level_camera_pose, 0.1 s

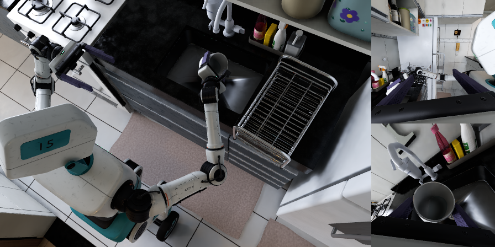R -17 1124 694, 8 52 85, 56 69 -47, 96. L -416 855 519, 89 10 -44, -43 -16 -89, 128. Camera 1229, -12 93 34, 99 13 0
R496781424508552585556569453096 L396714380589510456457484411128

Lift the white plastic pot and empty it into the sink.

R495782424508547588543578454086
